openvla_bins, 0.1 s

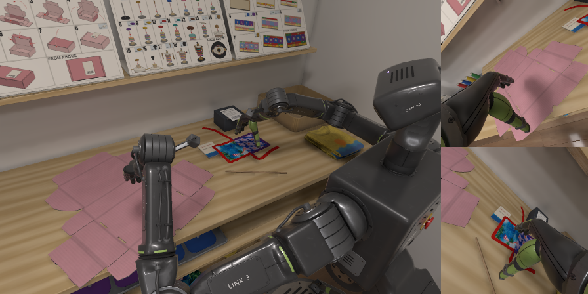R 104 -35 1068, -2 82 57, -61 -46 65, 96, tips 15 -12 123, 21 106 124, 4 106 125, -13 107 122, -28 104 102. L -185 113 745, -2 82 57, 61 46 -65, 96, tips 15 12 123, 21 -106 124, 4 -106 125, -13 -107 122, -28 -104 102. Base. Camera 1466, 2 -82 -57

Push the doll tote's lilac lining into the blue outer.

128 128 128 128 128 128 255 128 128 128 128 128 128 128 128 128 128 128 128 128 128 128 128 128 128 128 128 128 255 128 128 128 128 128 128 128 128 128 128 128 128 128 128 128 136 129 117
